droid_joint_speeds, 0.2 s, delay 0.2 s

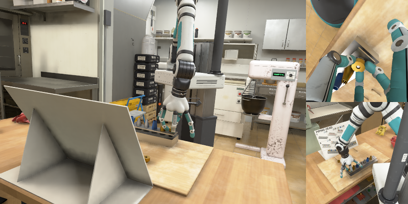R joints -57 38 112 -11 41 45, 329 355 84, 1 -22 -98, 93 36 -7, 22, tips 0 -17 145, 90 -29 145, 19 10 143, -5 17 145, -89 -29 145. Torso joints 821. Base. Camera 830 1071 361, -48 -85 -19, -87 48 6

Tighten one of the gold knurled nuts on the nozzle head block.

[0.00, 0.00, 0.00, 0.00, 0.00, 0.00, 0.84, 0.000, -0.005, -0.001, 0.000, 0.000, 0.000, 0.000, 0.000, 0.000, -0.001, 0.007, 0.001, 0.000, 0.000, 0.000, 0.000, 0.000, 0.000, 0.00]
